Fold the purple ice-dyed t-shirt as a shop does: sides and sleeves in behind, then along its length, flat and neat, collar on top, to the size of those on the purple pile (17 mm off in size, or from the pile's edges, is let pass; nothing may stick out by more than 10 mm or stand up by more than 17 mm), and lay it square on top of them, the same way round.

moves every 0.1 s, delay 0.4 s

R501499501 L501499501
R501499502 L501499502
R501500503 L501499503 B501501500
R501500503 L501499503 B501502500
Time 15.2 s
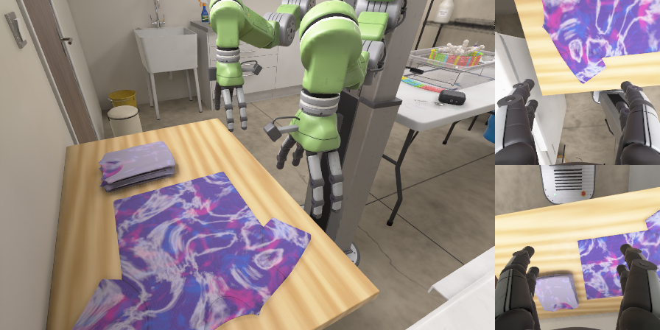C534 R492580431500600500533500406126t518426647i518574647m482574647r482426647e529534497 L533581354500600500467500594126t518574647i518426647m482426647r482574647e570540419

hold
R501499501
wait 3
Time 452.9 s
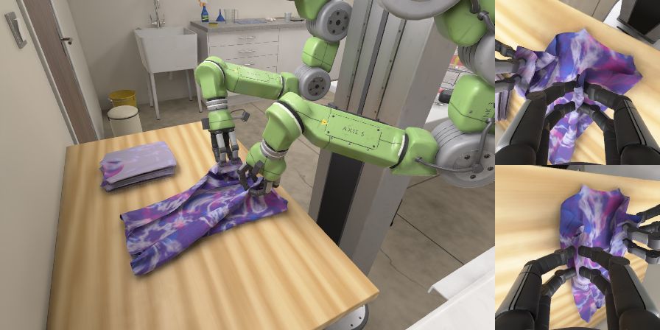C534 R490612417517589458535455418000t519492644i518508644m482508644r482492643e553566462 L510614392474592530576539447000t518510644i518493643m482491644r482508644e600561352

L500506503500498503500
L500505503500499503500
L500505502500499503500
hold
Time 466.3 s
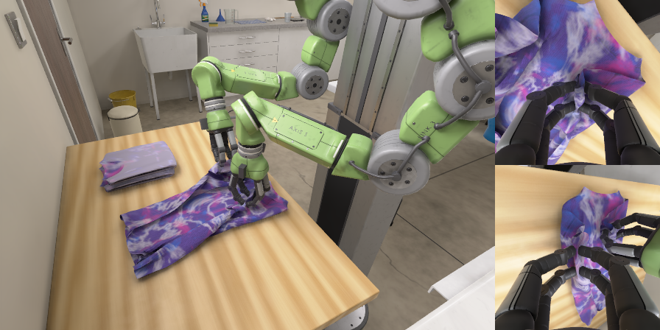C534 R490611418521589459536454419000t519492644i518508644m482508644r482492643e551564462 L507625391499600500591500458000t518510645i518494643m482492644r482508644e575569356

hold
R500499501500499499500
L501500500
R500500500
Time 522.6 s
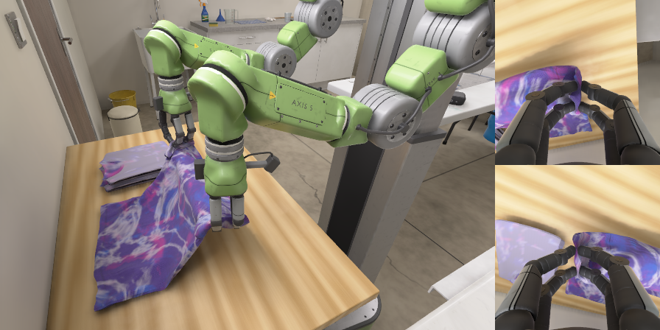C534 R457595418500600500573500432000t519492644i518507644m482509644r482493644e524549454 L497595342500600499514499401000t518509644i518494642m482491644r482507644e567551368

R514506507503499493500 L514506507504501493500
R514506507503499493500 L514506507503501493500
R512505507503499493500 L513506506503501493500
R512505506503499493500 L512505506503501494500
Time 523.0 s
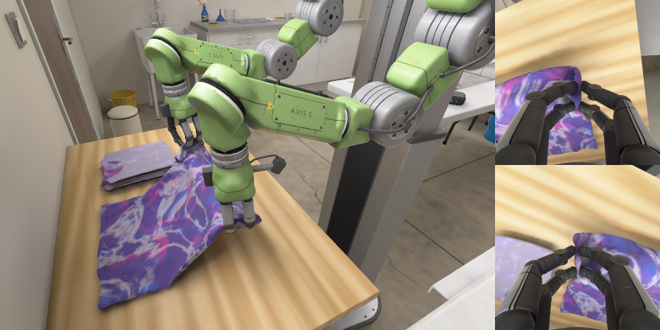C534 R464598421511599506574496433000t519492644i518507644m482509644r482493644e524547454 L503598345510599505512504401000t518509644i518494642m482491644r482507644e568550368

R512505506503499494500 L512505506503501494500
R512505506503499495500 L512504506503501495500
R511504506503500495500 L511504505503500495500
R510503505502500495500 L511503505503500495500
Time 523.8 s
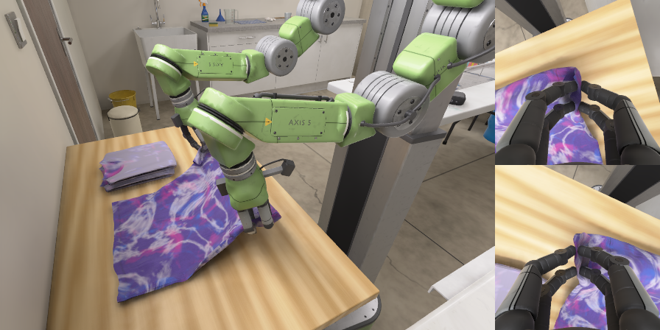C534 R474603427528595515574489434000t519492644i518507644m482509644r482493644e524544454 L513603351528595514511511401000t518509644i518494642m482491644r482507644e568546368

R501500501
hold
hold
hold
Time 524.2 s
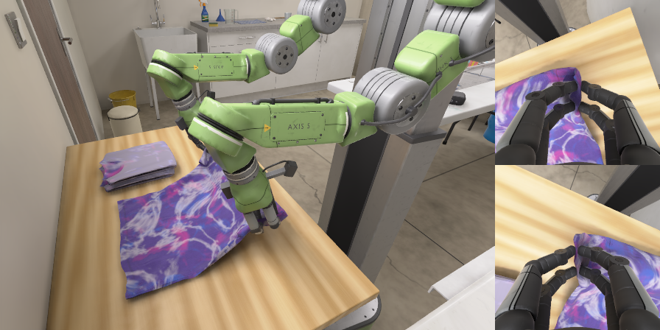C534 R477604428533593518574486434000t519492644i518507644m482509644r482493644e525543454 L516604353533593517511513402000t518509644i518494642m482491644r482507644e568544368

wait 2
R501501501 L501501501
R502503501 L502503501
R502504501 L502504501
R502505501e500499500 L502505501e500499500
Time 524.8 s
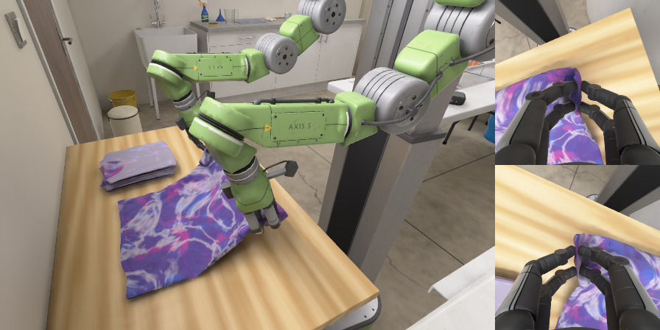C534 R477604429534593517573486434000t519492644i518508644m482509644r482493644e524543454 L516604352533593517512513402000t518509644i518494642m482491644r482507644e568544368

R501506501e500499500 L501505500500500500500e499499500
R501506501e499500500 L501506500e499500500
R500507500e499502500 L500507500e499502500
R499506499500500501500e499502499 L499507500500500501500e499502500
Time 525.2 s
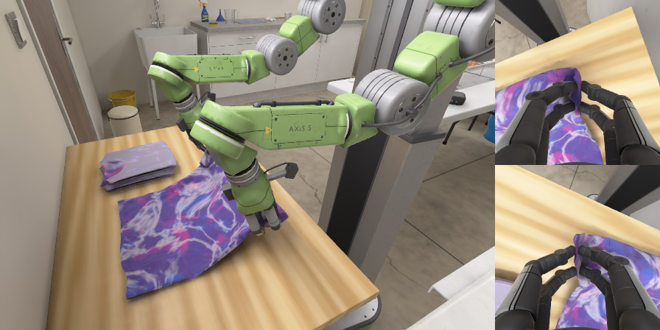C534 R477605429533593517574486434000t519492644i518508644m482509644r482493644e525544454 L517606353533593517512513402000t518509644i518494642m482491644r482507644e569545368

R498506499e499502499 L499507499e499503500
R498506499499500502500e499502500 L498507499499500501500
R497507499e499504500 L497506498499500502500e499503500
R497507499499500502500 L497506498
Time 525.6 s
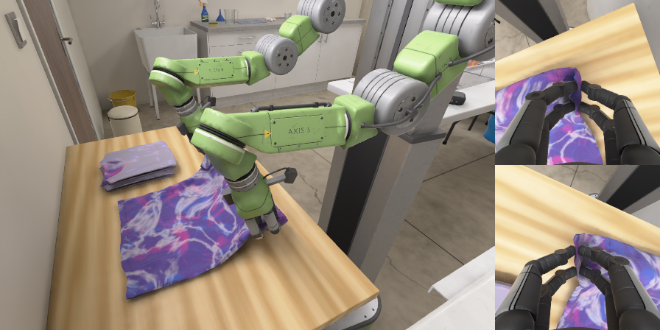C534 R477608429534593517573486434000t519492644i518508644m482509644r482493644e524544454 L516608353533593517512514402000t518509644i518494642m482491644r482507644e568545368

R496505498 L497505498499500502500
R497505498499500502500 L496505498499500502500
R497506498499500502500 L496506499499500502500
R497506499498500503500 L498506499499500502500
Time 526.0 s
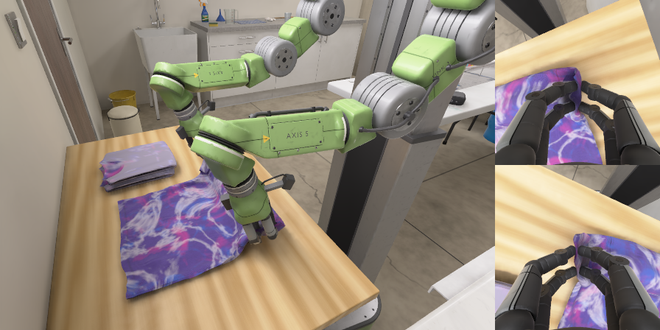C534 R476611428532593517574487434000t519492644i518508644m482509644r482493644e524545454 L515612352532594516512513402000t518509644i518494642m482491644r482507644e568546368

R498505499 L498505499499500503500
R499505500499500503500 L498504498498500504500
R499505500499500503500 L499505500498500503500
R500505500498500503500 L500505500498500503500
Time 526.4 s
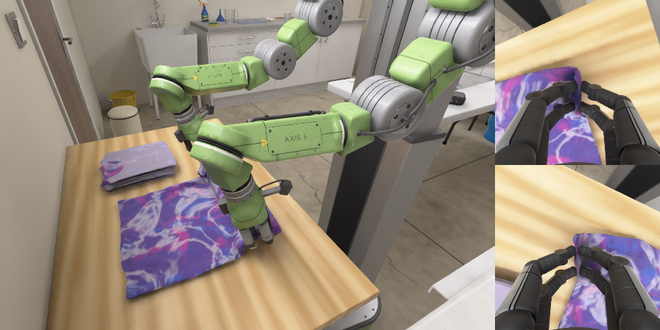C534 R474614427529594515574488434000t519492644i518508644m482509644r482493644e524547453 L513614351530594515511512401000t518509644i518494642m482491644r482507644e567548368

R500505500498500503500 L501505500499500503500
R501504500 L501504500499500503500
R501502501499499502500
hold
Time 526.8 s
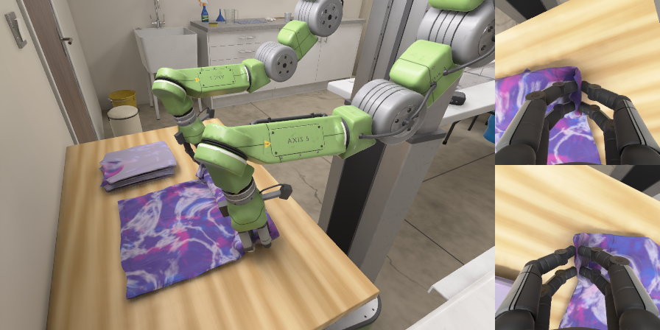C534 R473616427526596514574489434000t519492644i518508644m482509644r482493644e525549454 L512617350526596513511510401000t518509644i518494642m482491644r482507644e569549368

R501500501500500500500
R500499500
hold
hold
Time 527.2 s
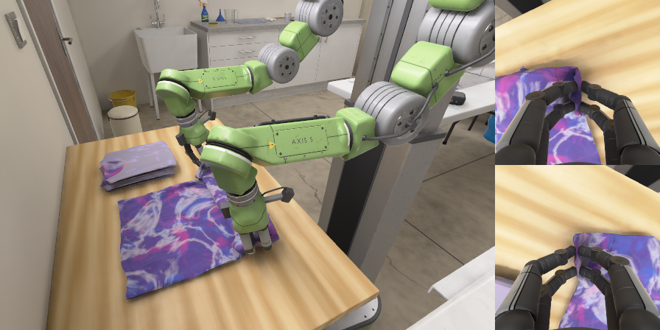C534 R473618427523597512575490435000t519492644i518508644m482509644r482493644e526550455 L512618350523597512511509401000t518509644i518494642m482491644r482507644e571551369

R501501500500500501500 L500501500499500501500
R501502500499500503500 L500502500499500502500
R501503500498500504500 L501503501499500503500
R501504501498500504500 L502504500498500504500
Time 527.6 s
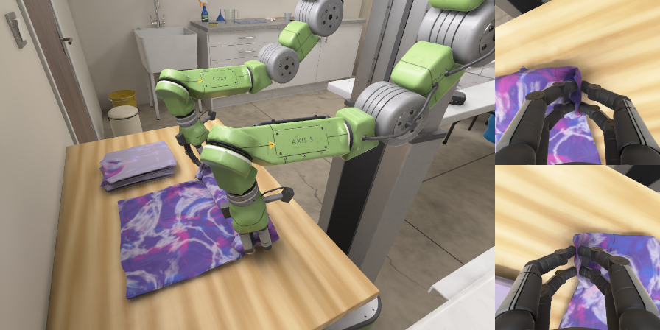C534 R473618426523597512575490434000t519492644i518508644m482509644r482493644e526550455 L512618350523597512511509401000t518509644i518494642m482491644r482507644e571551369

R502505501497500505500 L502505501497500505500
R503505502497500506500 L502505501497501506500
R503505502497500506500 L503505502497500506500
R504505502497500506500 L505505502497500506500
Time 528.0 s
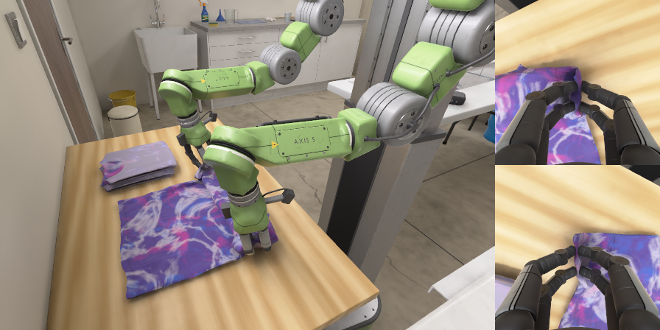C534 R473619426519598510575492434000t519492644i518508644m482509644r482493644e528551456 L512619350520598510511508401000t518509644i518494642m482491644r482507644e572551369

R505505503497500506500 L506505503497500506500
R506503503497500505500 L506504503497500506500
R507502504498500504500 L506502503498500505500
R508501503498500503500 L507501503498500503500
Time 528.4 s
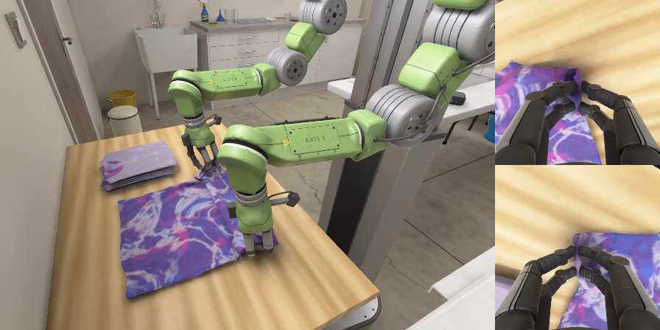C534 R473621427512599506575495435000t519492644i518508644m482509644r482493644e533553458 L512621351512599506510505401000t518509644i518494642m482491644r482507644e577553371

R508501504499500503500 L508500504499500502500
R508500504 L508500504499500502500
R507500504499499502500 L508500504
R508500504r500531480 L508500504499500501500
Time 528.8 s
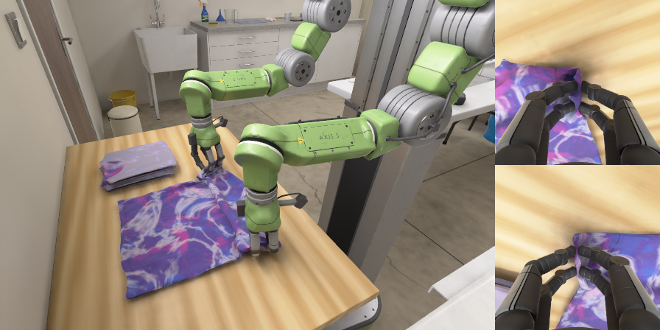C534 R475623428505600503576498435000t519492644i518508644m482509644r482493644e539555462 L514623351504600502510502400000t518509644i518494642m482491644r482507644e584554373

R508500504499500501500 L508500504499500501500
R507499503 L508500504499501502500
R507500503500500501500 L507500503
R507500504500500502500 L507500503500500501500
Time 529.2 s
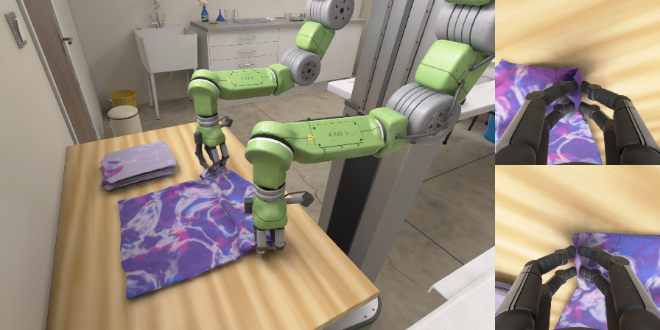C534 R478623429502600501576499435000t519492644i518508644m482509644r482493644e544555464 L517623353502600501510501400000t518509644i518494642m482491644r482507644e589553375

R507500504 L506500503
R506500503499500501500 L506500503500500501500
R506500503 L506500503
R505500503 L505499503
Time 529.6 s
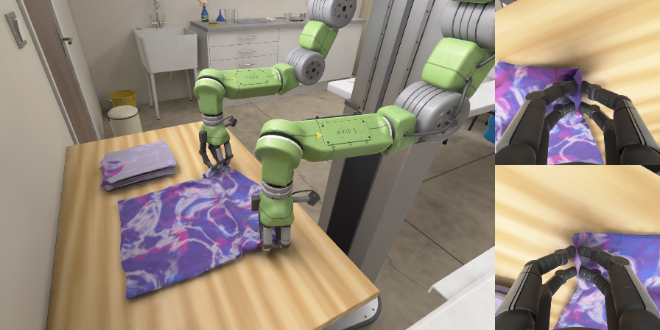C534 R481623431501600501576500435000t519492644i518508644m482509644r482493644e548555466 L520623354500600500509500400000t518509644i518494642m482491644r482507644e593552376

R505499503 L505500503
R505500502 L505500502
R504500502 L505500502
R503500502 L504499502
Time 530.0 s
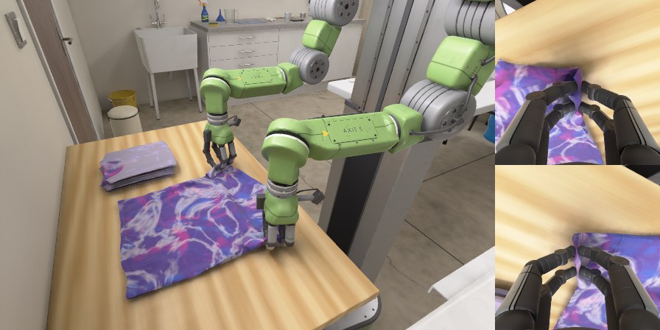C534 R483623432500600500576500435000t519492644i518508644m482509644r482493644e551555468 L523623356499600500509500400000t518509644i518494642m482491644r482507644e596552377

hold
L501500500
R501499500
hold
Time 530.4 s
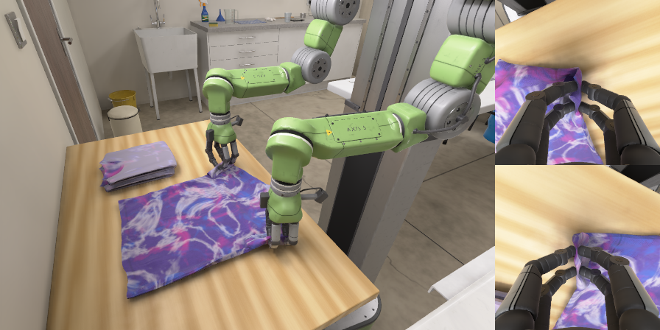C534 R485623433500600500576500435000t519492644i518508644m482509644r482493644e553555469 L524623357499600500509500400000t518509644i518494642m482491644r482507644e598551377

hold
hold
R500500500
L500500500
R500501500
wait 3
R499499501t500520489i500472483m500470482r500528483 L501500498t500480489i500526485m500528483r500472483
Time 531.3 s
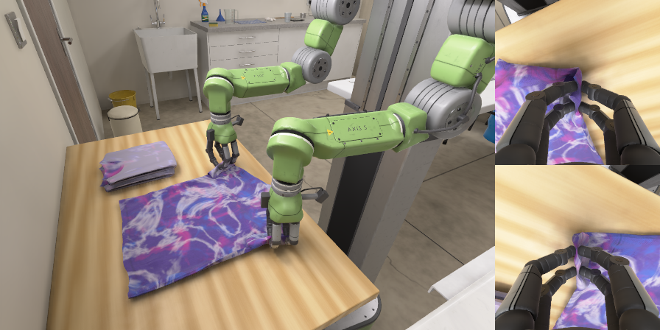C534 R485623433500600500576500435000t519492644i518508644m482509644r482493644e553555469 L525623357499600500509500400000t518509644i518494642m482491644r482507644e599551377

R498499502t500510495i500485493m500484492r500515493 L501500497t500491495i500513494m500515493r500486493
R497499503t500494501i500505501m500504500r500495501 L501499496t500505501i500494502m500496501r500505501
R497500503t500493502i500508503m500507502r500492503 L500499496t500508502i500489504m500492503r500509503
R497500503501500500500t500486502i500516503m500514502r500484503 L500499497499500499500t500514502i500481504m500485503r500517503
R498499502502500501500t500493501i500510502m500509502r500490502 L501499497498500499500t500507502i500488504m500490503r500510503
